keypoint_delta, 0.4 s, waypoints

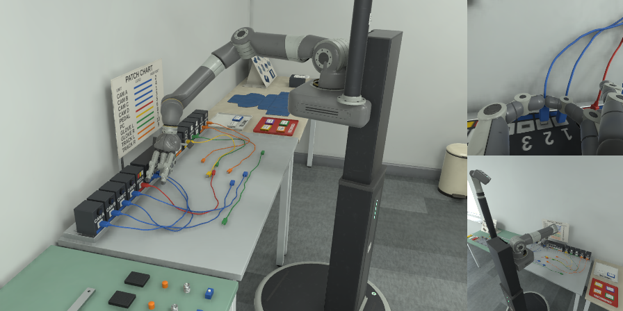R -267 780 1590, -10 96 -26, -20 -27 -94, 0, tips 0 -13 158, 30 107 170, 0 9 160, -30 112 168. Base. Camera 820, 0 40 92, 100 -1 0

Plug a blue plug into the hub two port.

R500489487489501526489505525t500504498i500495503m500493496r500499501 B500500500
